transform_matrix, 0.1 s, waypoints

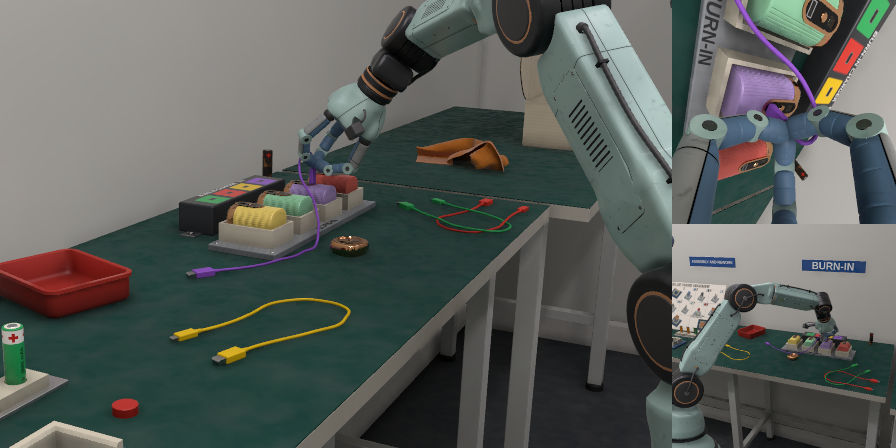R 588 -352 88, 59 5 -80, 80 -12 58, 0, tips 0 -4 132, 8 5 134, -8 5 133. Base. Camera -41 950 381, 40 -88 -26, -91 -42 3
matrix: 0.066 0.802 0.594 0.588 0.991 -0.122 0.055 -0.352 0.116 0.585 -0.803 0.088; gripper: 0.000; thumb: 0.000 -0.004 0.132; index: 0.008 0.005 0.134; middle: -0.008 0.005 0.133
base: 0.000 0.000 0.000

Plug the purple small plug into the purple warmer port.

matrix: 0.067 0.808 0.585 0.589 0.990 -0.125 0.060 -0.352 0.122 0.575 -0.809 0.080; gripper: 0.024; thumb: 0.000 0.014 0.114; index: -0.020 -0.011 0.102; middle: 0.018 -0.010 0.104
base: -0.001 0.000 0.000
